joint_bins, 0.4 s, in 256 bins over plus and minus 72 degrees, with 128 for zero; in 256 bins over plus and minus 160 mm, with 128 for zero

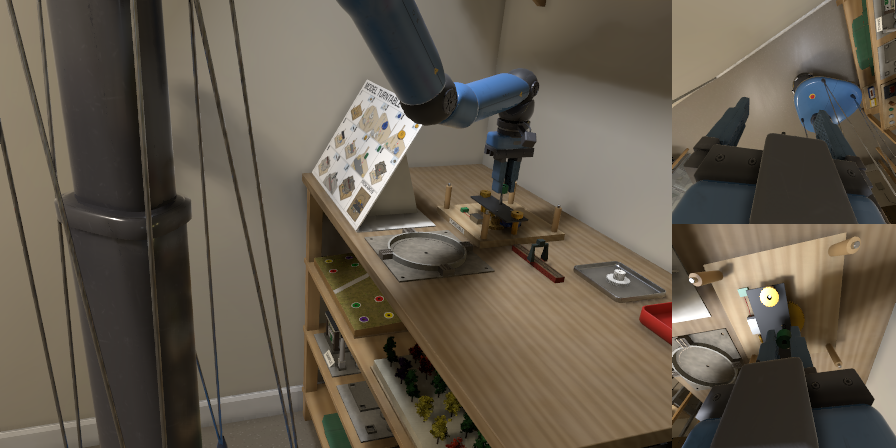R joints 22 35 60 0 -95 -62, 599 -423 957, 0 0 -100, 65 -76 0, 21. L joints 38 -3 116 0 -114 -38, 338 416 974, 0 0 -100, 0 -100 0, 94. Torso joints 802. Base. Camera -678 -551 1367, 85 36 -39, 40 -92 4

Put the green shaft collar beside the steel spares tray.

134 121 148 128 115 147 0 128 128 128 128 128 128 255 128 128 128 128
